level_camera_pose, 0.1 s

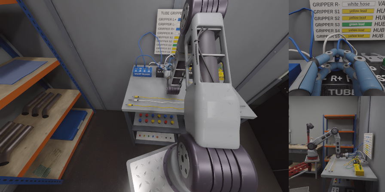R 200 415 707, 6 -6 100, 100 -1 -7, 0, tips 21 -4 145, 18 7 146, -18 5 143, -18 -5 143. Camera 501, 0 74 68, 100 0 0
R550604427506494600600499493000t500500500i500500500m500500500r500500500

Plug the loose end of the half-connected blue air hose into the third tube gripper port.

R550607428506497600600499494000t497522487i500466478m500475484r500525485
